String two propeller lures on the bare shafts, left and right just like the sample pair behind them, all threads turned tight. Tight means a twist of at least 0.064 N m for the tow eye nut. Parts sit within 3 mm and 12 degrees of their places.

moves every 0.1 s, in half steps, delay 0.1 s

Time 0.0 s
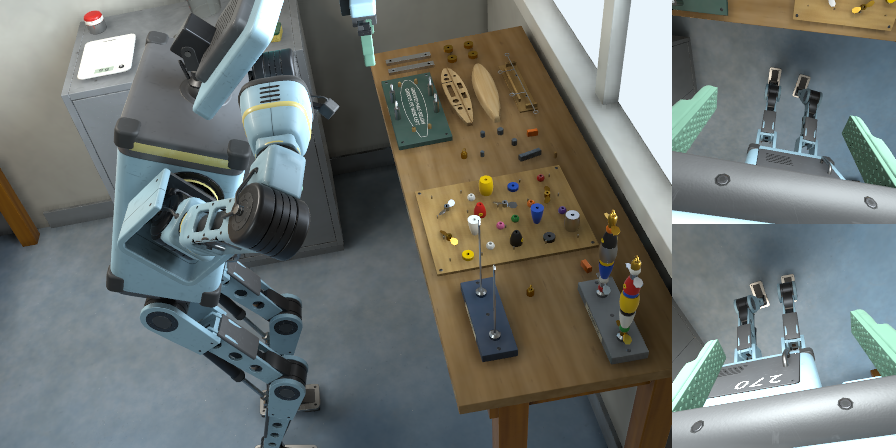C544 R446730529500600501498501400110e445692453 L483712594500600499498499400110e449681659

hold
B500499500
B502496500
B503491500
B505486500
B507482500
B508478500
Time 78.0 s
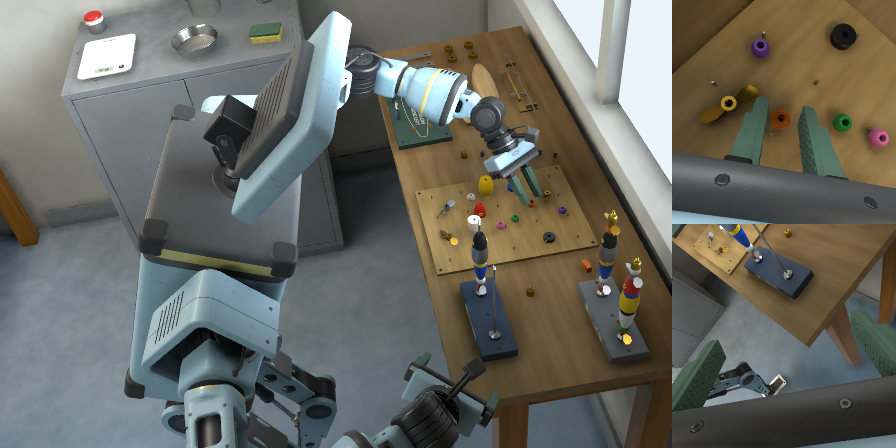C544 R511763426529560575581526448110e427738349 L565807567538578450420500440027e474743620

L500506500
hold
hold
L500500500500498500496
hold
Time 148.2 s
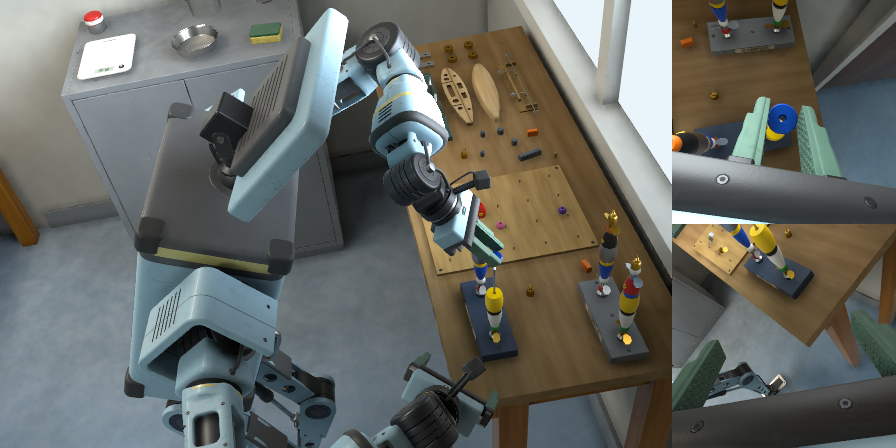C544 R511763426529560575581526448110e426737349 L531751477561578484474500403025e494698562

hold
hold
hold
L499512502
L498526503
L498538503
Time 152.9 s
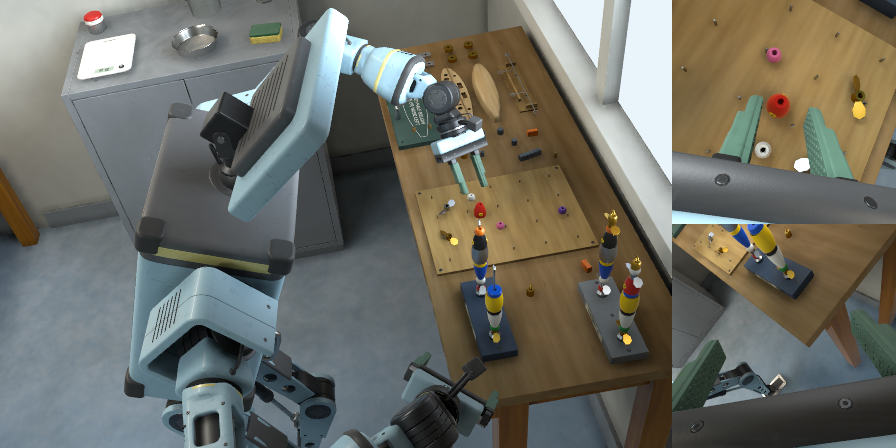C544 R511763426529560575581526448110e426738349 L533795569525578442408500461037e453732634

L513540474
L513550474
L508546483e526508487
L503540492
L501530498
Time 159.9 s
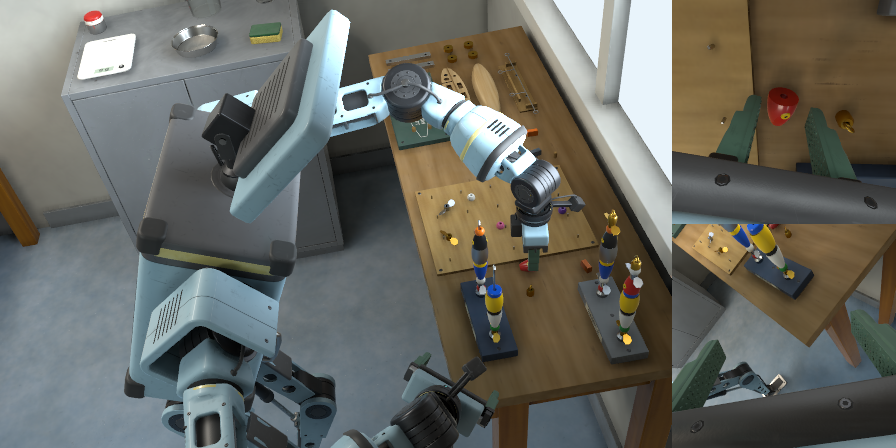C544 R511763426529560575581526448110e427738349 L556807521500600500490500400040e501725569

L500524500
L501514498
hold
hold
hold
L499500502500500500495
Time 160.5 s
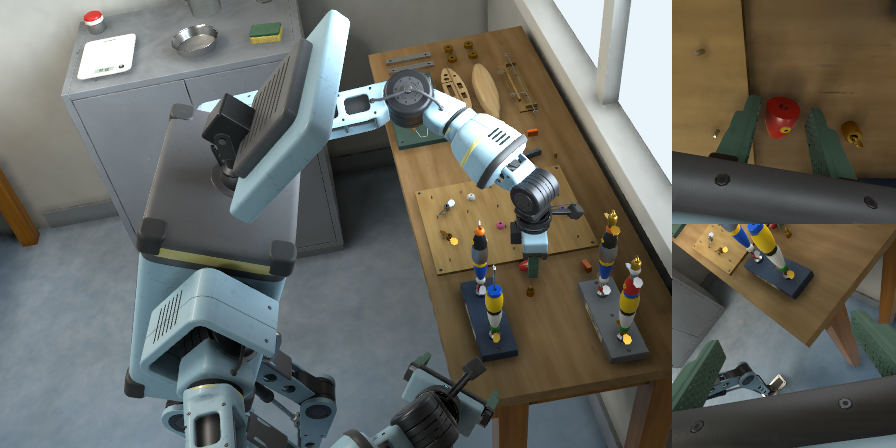C544 R511763426529560575581526448110e427738349 L556812521500600500490500400040e501728568

hold
L500500500500500500495
hold
L500500500500500500495
L500500500
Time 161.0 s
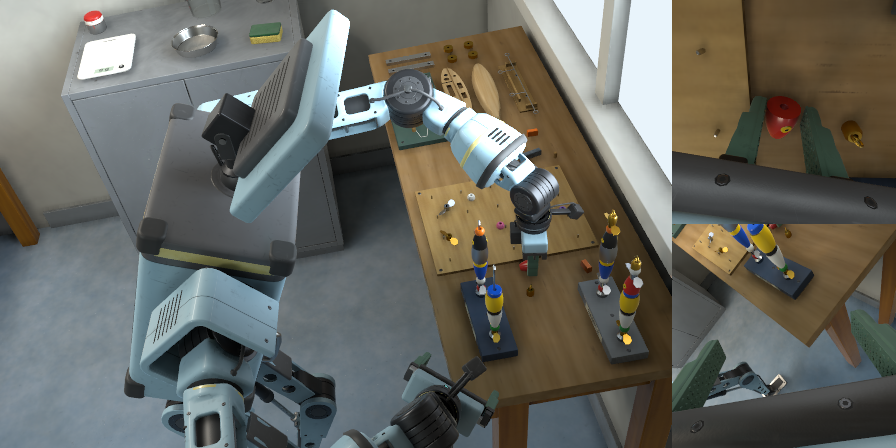C544 R511763426529560575581526448110e427738349 L556812522500600500490500400026e501728568

L500500500500500500495
hold
L500500500500500500495
hold
L500488500
L500466500
L500444500e495464506
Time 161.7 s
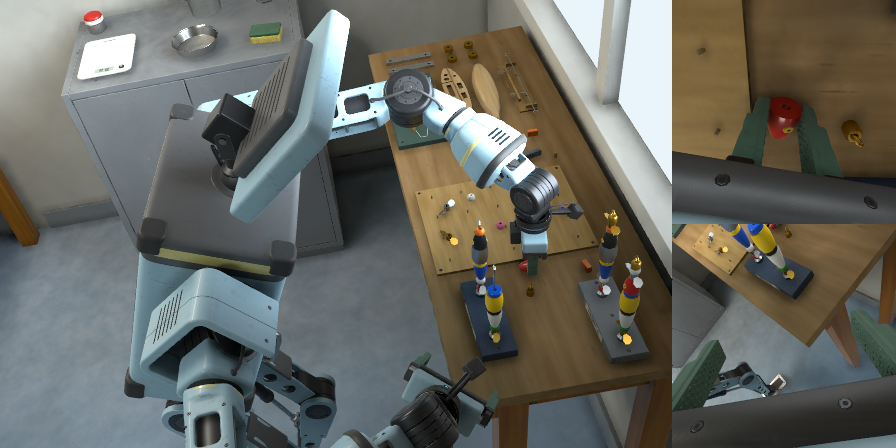C544 R511763426529560575581526448110e427738349 L556811522500600500490500400025e501728568

L500434500e493458505
L500438500e493464505
L500450500e496474502
L500470500
hold
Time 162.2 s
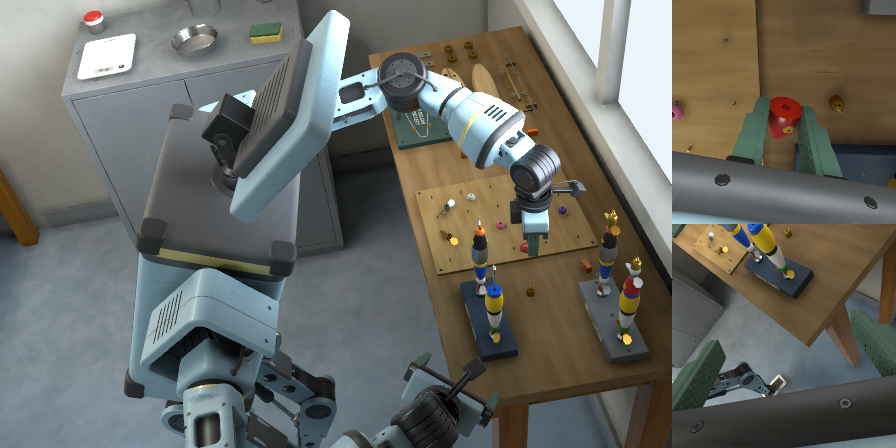C544 R511763426529559575581526448110e427738349 L555796522500600500490500400025e500719570

L500500500
hold
hold
L502504527500504500500
L505508555500508500500
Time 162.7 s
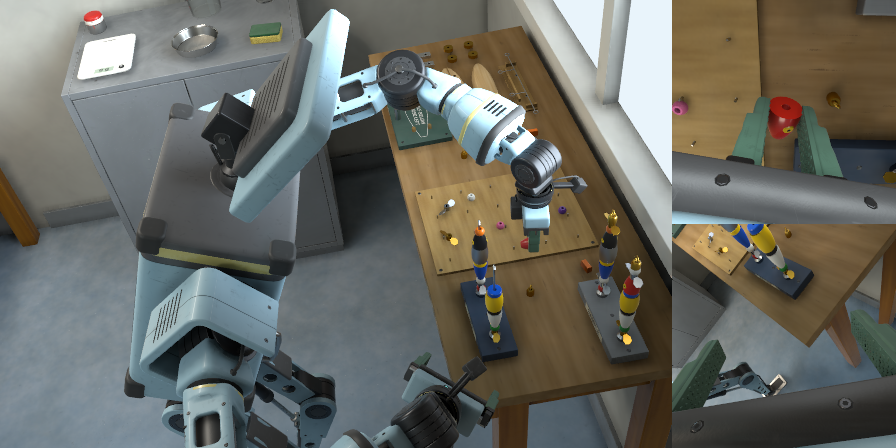C544 R511763426529559575581526448110e427738349 L556794521500600500490500400025e499718570

L506514579500512500500
L508518586502514501500e489510550
L507528575502512501500e490510538
L505540555500510500500
L503548531
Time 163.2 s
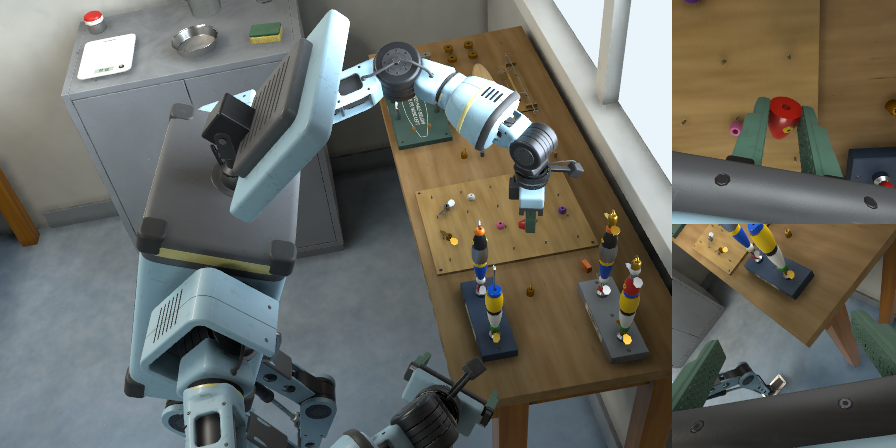C544 R511763426529560575581526448110e427738349 L558798540500600500480500402025e497720582

L502550514
L500540503
L500526500
L500512500
hold
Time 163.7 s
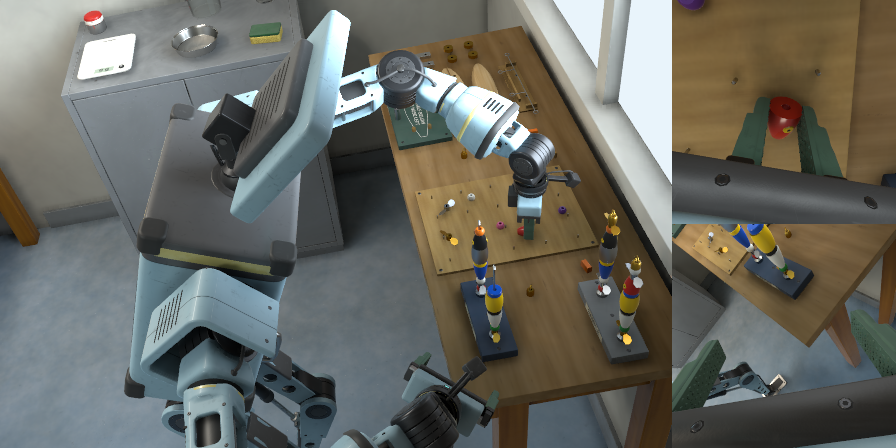C544 R511763426529560575581526448110e427738349 L558809544500600500478500402025e498727583

hold
L500502500500500500515
hold
hold
hold
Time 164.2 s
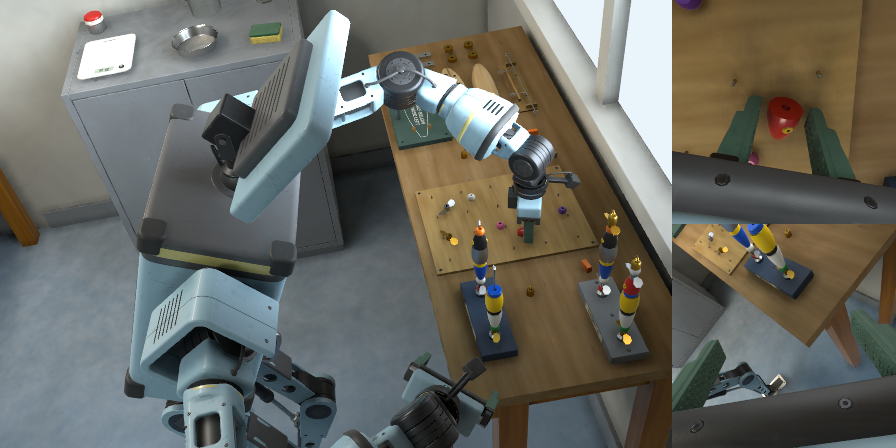C544 R511763426529560575581526448110e427738349 L558810544500600500478500402040e498727583

hold
hold
L500488500
L500468500
L500452500e496470502
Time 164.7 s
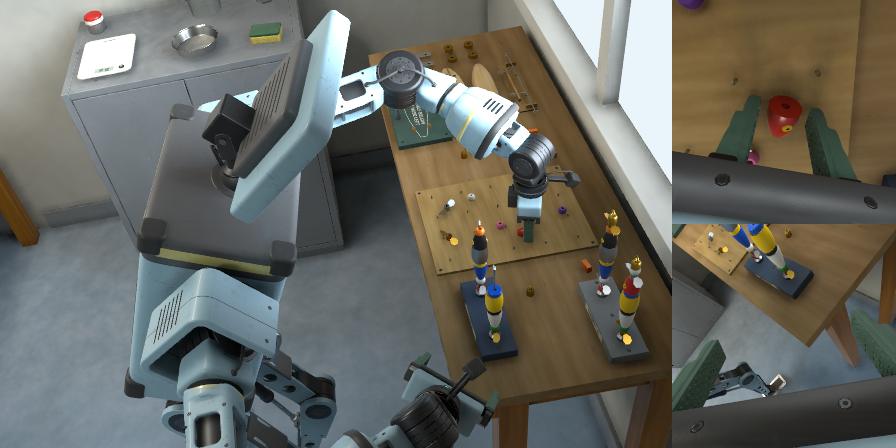C544 R511763426529560575581526448110e427738349 L558808544500600500478500402040e498727583

L500444500e496468502
L500448500e496472502
L500460500e497478500
L500472500500512500500
L498490499500534503500
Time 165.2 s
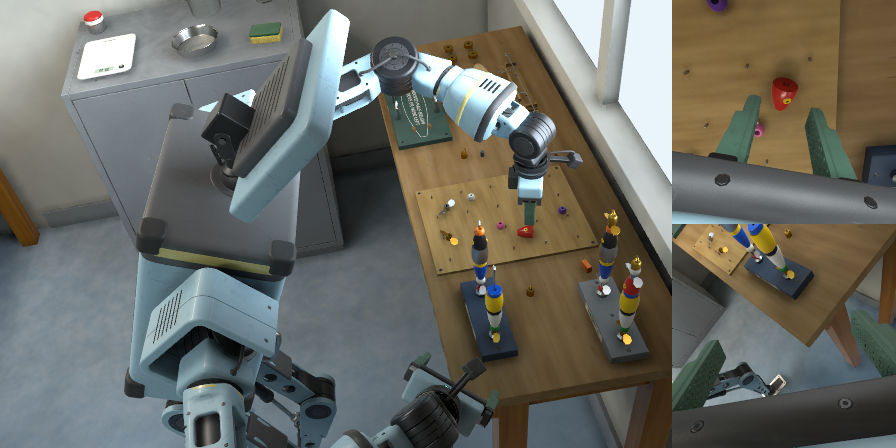C544 R511763426529559575581526448110e427738349 L558795544501600500477500403040e496719584

L500496500500562503500
L500502500500586500500
L500502500500598500500e501510506
L500500500500602503500
L500500500500604503500e500504500
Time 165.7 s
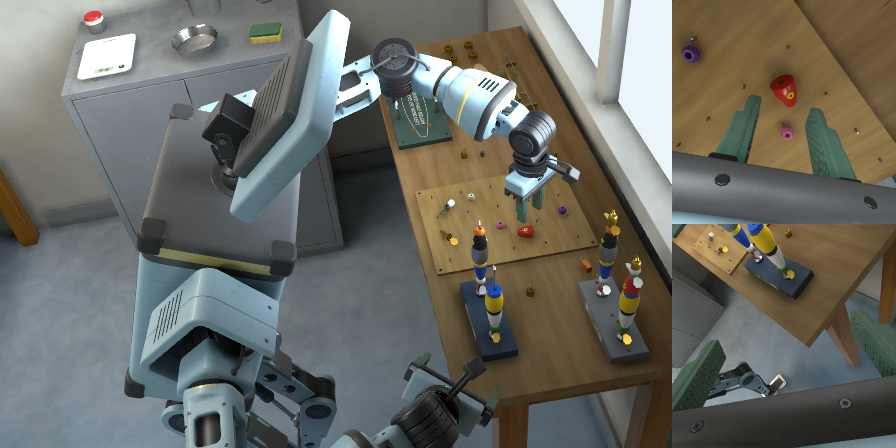C544 R511763426529560575581526448110e427738349 L558795544500600500420500440040e496721586

L500502500499604502500
L500500500500604500500
L500502500500604500500e499508504
L500500500500604500500
L500500500500604503500
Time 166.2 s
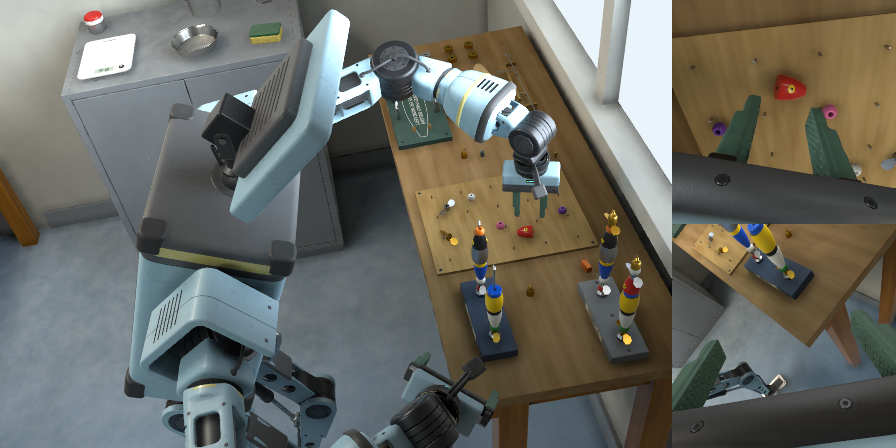C544 R511763426529560575581526448110e426738349 L558795544500600500405500531040e496723587

L500502500500602503500e500506500
L500500500500602500500
L500498500500604500500
L500500500500604503500
L500500500500596503500e500504500
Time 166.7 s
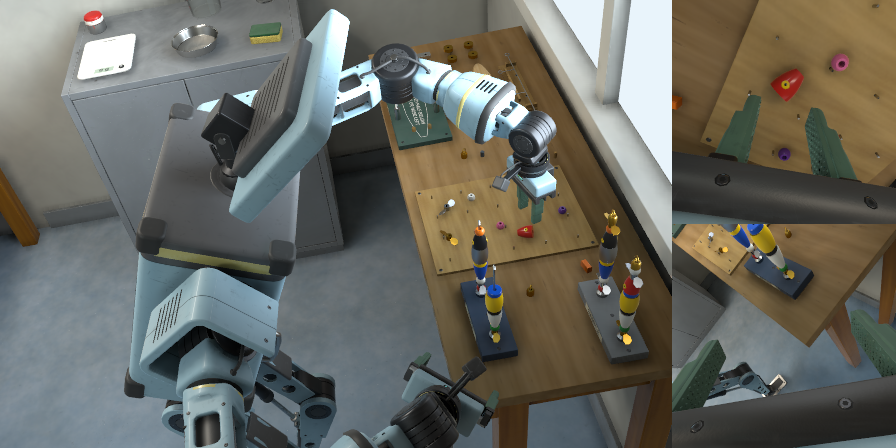C544 R511763426529560575581526448110e427738349 L558795544500600500471500596040e496726588

L500500500500582500500
L500500500499556494500
L499504502498526486500
L497506500496506476500
L496506502494500469500
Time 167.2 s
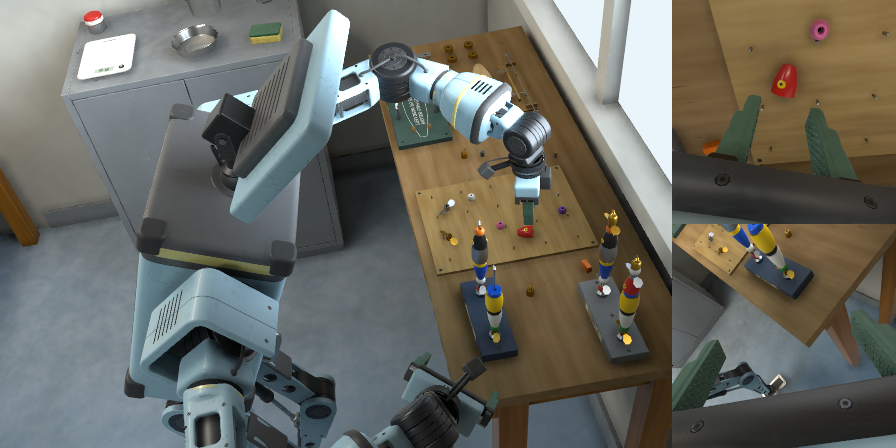C544 R511763426529559575581526448110e427738349 L558795544507600499522499597040e495727590

L496506502492500465500e470492553
L496506502492500463500
L494504501492500463500
L494504501492500463500
L496504502490500464500
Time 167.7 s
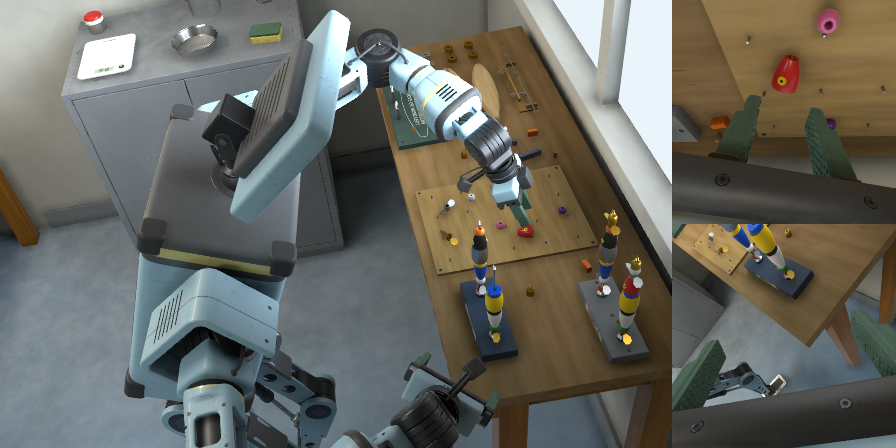C544 R511763426529559575581526448110e427738349 L557796545539592492522499598040e487726604

L494504501492502465500
L494502501493502464500
L494502501492500463500
L494502501492500463500
L494502501493500467500
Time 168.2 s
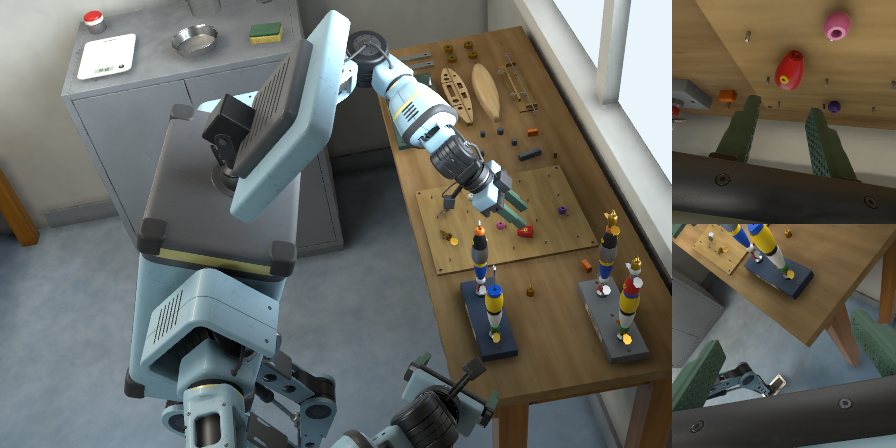C544 R511763426529559575581526448110e427738349 L555797545567573485522500598040e480732614

L496500502495500471500
L497498500496500476500
L499498502498500486500
L500500500499502494500
L500500500
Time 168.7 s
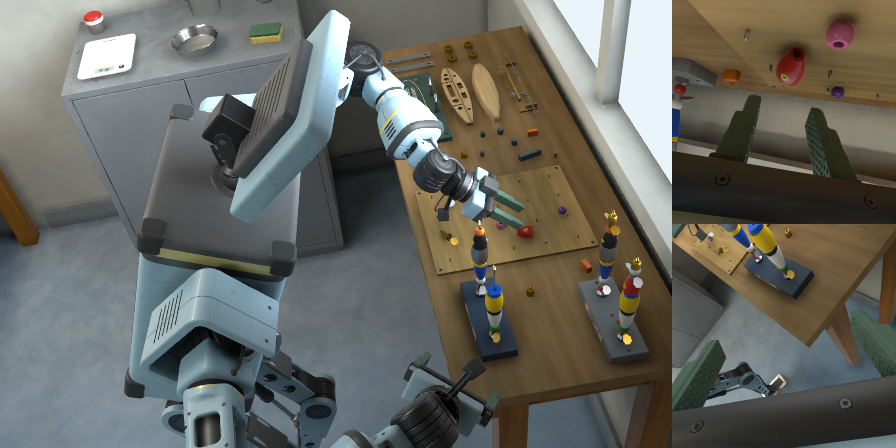C544 R511763426529560575581526448110e427738349 L554797546580557482522500598040e475740619

L500500500500500500500
hold
L507510498
L518528497
L522540497500502503500e517512482
L520542498e515512484
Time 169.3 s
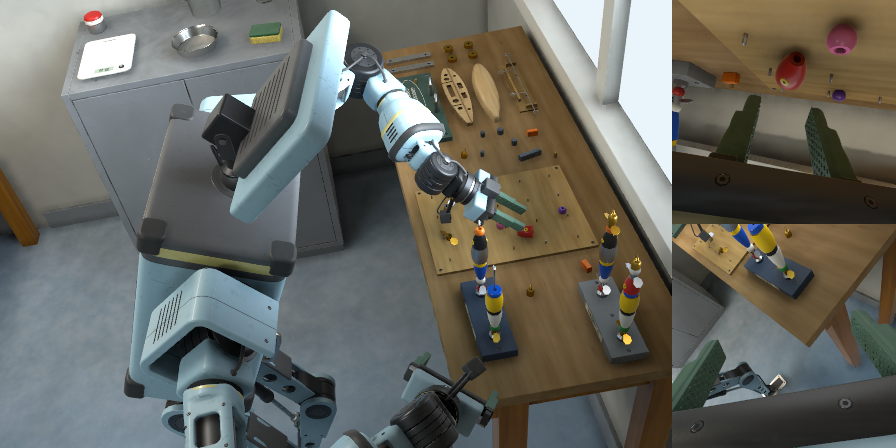C544 R510763426529560575581526448110e427738349 L556800545580557482522500597040e476742618

L511536499e510516487
L503532500e503518492
L500520500e501512496
hold
hold
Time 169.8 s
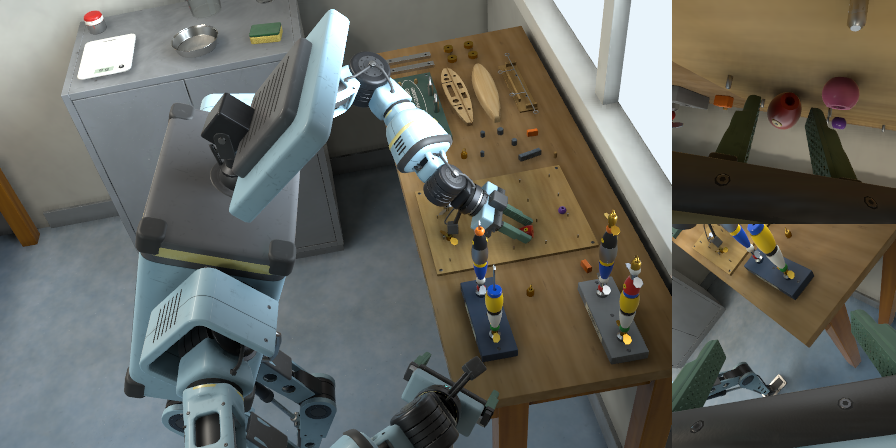C544 R511763426529559575581526448110e426738349 L559809545580558481523500597040e478745615

hold
hold
L500500500500500500495
hold
hold
